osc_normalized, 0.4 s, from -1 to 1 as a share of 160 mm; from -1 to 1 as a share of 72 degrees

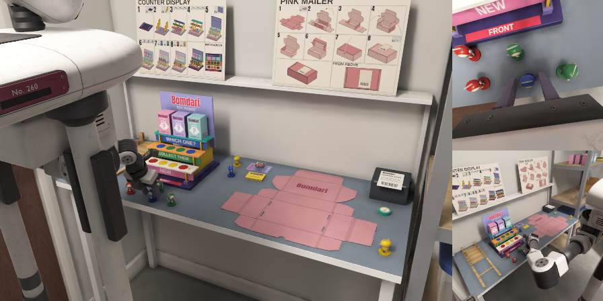R 619 161 33, 42 2 -91, 3 -100 -1, 45. Base. Camera -312 -653 737, 80 43 -41, 46 -89 -4

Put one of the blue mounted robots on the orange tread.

[0.000, 0.000, 0.000, -0.004, -0.001, 0.000, 0.46, 0.000, 0.000, 0.000]
